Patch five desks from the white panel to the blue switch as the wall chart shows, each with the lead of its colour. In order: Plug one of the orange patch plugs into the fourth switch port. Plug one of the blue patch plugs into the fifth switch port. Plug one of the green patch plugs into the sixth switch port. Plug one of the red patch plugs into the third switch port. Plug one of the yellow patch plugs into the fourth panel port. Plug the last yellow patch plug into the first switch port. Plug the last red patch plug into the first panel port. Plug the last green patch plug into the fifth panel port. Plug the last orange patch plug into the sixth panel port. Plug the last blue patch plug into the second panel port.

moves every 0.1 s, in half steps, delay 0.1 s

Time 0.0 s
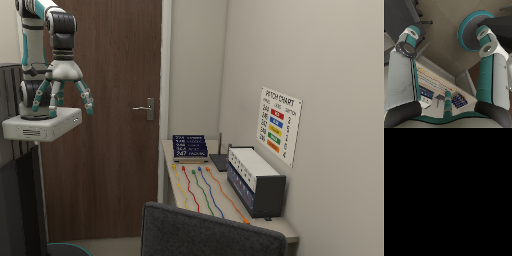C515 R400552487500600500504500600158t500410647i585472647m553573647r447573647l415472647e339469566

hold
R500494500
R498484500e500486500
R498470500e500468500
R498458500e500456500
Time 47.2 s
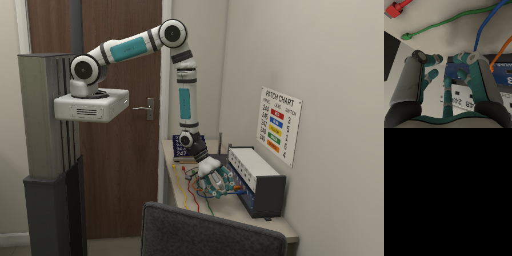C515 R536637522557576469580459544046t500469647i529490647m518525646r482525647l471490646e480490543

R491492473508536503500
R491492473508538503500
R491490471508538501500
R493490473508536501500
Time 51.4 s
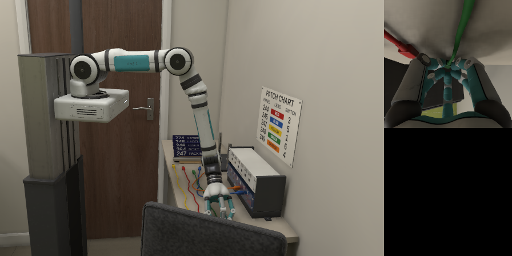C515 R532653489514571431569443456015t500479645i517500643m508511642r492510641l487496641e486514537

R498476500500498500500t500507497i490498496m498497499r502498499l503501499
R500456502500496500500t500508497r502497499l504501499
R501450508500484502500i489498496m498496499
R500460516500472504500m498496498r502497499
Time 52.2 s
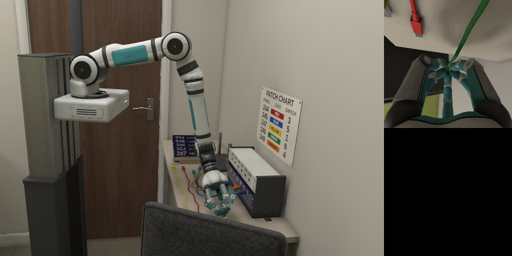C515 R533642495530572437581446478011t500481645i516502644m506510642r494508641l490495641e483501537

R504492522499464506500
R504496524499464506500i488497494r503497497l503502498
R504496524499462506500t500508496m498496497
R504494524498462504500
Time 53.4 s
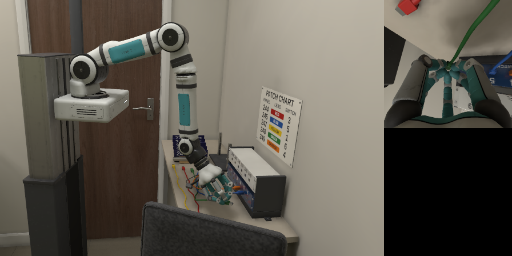C515 R538640512561574472576456549010t500482645i516502643m506509641r494508640l491495640e480493533

R504494524496462504500
R504494524496462504500
R504494522496462504500
R506494521496464502500
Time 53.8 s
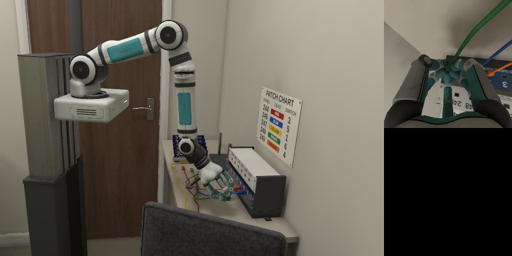C515 R539639518564575487560460569010t500482645i516502643m506509641r494508640l491495640e479492530

R514496519496464502500
R520500518496464502500
R529504515498470502500
R537506514498478502500
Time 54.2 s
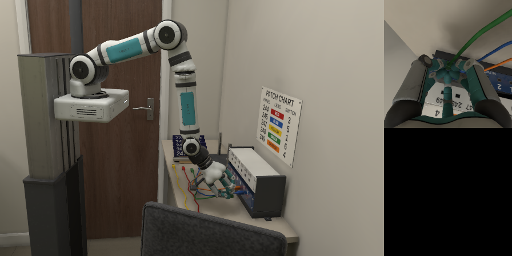C515 R543639522565576502540464584010t500482645i516502643m506509641r494508640l491495640e478492527

R537506510498486500500
R529506507
R518504504
hold
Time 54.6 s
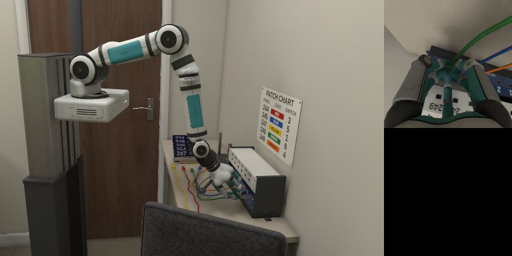C515 R550640525564576506533465587010t500482645i516502643m506509641r494508640l491495640e480495527

R500498500
hold
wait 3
R502502500500498500500
R506506503500494502500
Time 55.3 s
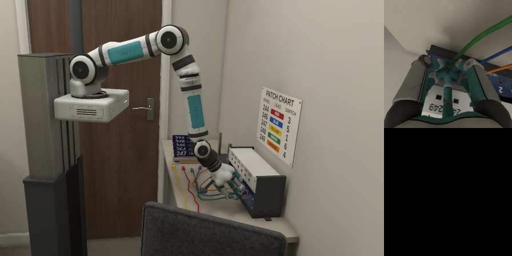C515 R551641525564576506533465587010t500482645i516502643m506509641r494508640l491495640e480495528

R508506503498494502500
R508504501498496500500
R506502503
R506500501
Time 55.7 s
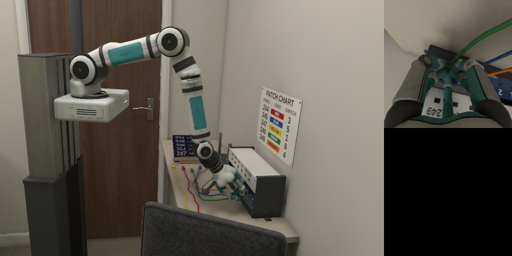C515 R553642525563577508531466589010t500482645i516502643m506509641r494508640l491495640e481497528

R506498501
R504498500
R502498500
R502498500
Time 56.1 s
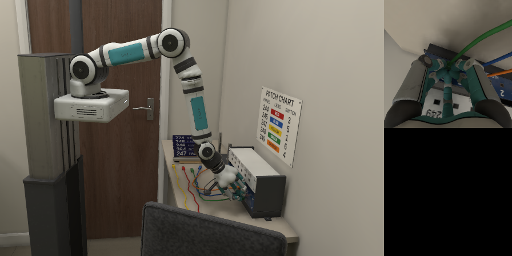C515 R554642526563577508530466589010t500482645i516502643m506509641r494508640l491495640e481498528

hold
hold
hold
R502498500
R504498500
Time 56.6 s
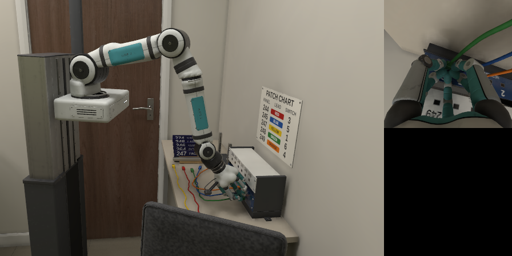C515 R555642526563577508530466589010t500482645i516502643m506509641r494508640l491495640e481498528

hold
hold
R504498498500498498500t500510494i484498492m496494496r505494496l505504496
R506498499499496494500t500516490i476500485m491487490r509488490l513507490
R506498499499494490500t500517490i475501484m491486489r510487489l514507490
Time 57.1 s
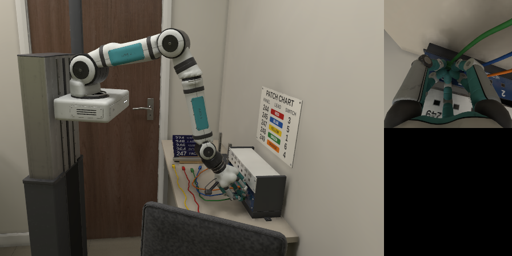C515 R555642526563577508530466589009t500482645i516502643m506509641r494508640l491495640e481498528

R506498499499496488500t500517490i474500484m490486489r510487489l513507490
R506498499
Rm490486488l505506496
Rl502506499
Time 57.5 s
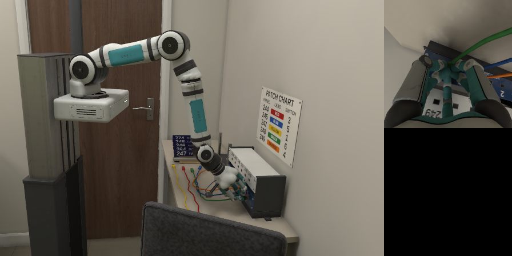C515 R556643526567573509526465590007t500483644i515503643m505508641r494505640l501496634e482500527

Rt500517489i474500483r511489489l499506501
Rt500516490i476498484m492484488l497504502
R504496498500500498500
R506496499501498494500
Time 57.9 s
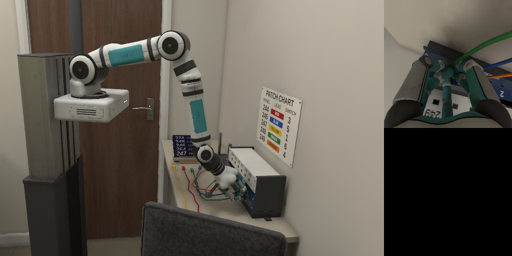C515 R556643526568573509526465590005t500484644i514505643m504509641r495502639l506498630e482500527

R510498497501498488500
R512498497501500488500
R516496500
R518496500501500494500
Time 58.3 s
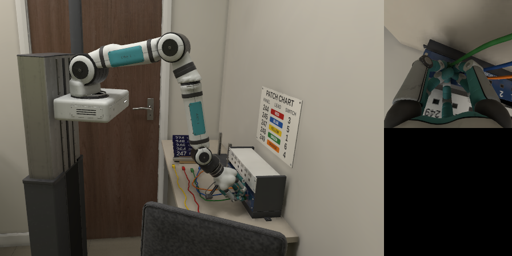C515 R556643526571570511523463590005t500484644i514505643m504509641r495502638l507498630e482502526

R518496500
Ri476496485m493483487l496504503
hold
hold
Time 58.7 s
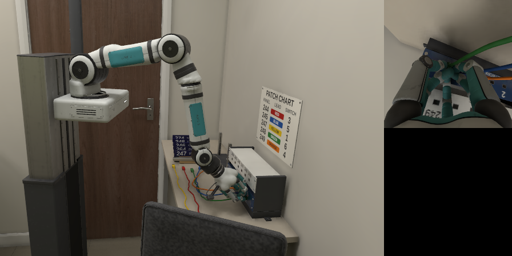C515 R557643526572569511522463590005t500484644i514505642m503510641r495502638l507498630e482503527

R506496499t500509495i486500492m496490493r505496495l498502502
R504496498t500501499i499500499m500499499r501500499l499500500
R502496498t500499500i501500500m500501500r500501500
R500496498i500499500m501501500r500501500
R498496500t500499500i500499500r500501500l498500501
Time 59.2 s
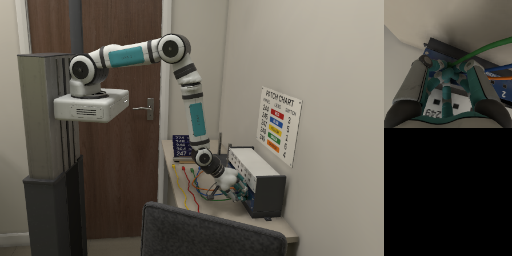C515 R557643526572568511522462590007t500483644i516506643m504511641r494502639l507498629e482503526

R496496500t500499500m501500500r499502500l497499502
R494496499t500496500i503497500m503503500r497504500l495498502
R494494497t500489501i510493501m508509503r491515504l480495511
R490490497t500486502i514488502m511511504r491517506l474494514
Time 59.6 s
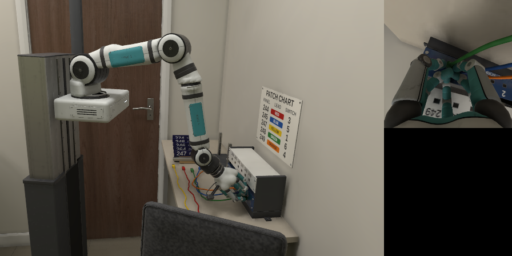C515 R557642526573568511522462590011t500481644i518505643m505512641r493504639l505497630e482502526

R486488497t500491502i515487503m510510504r492517506l474495513
R484480496i508489503m507506503r491516507l481497509
R480476496500502500500i501495502r491514506l488499505
R464472494502506502500m502502501r492512504
